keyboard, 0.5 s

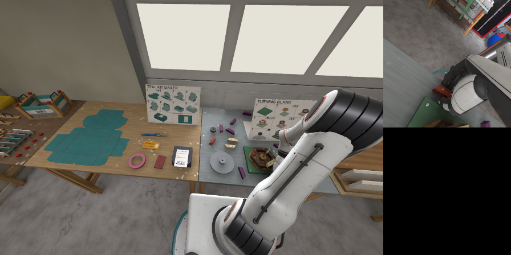R 491 777 262, 0 100 8, -4 8 -100, 30, tips 21 42 176, 34 93 178, 9 93 178, -14 57 93, -31 56 84. Base. Camera 799, 0 76 65, 100 0 0

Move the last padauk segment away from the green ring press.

> r1 x13 thumb 0 7 -1 index 0 -6 -1 middle 0 -4 -1
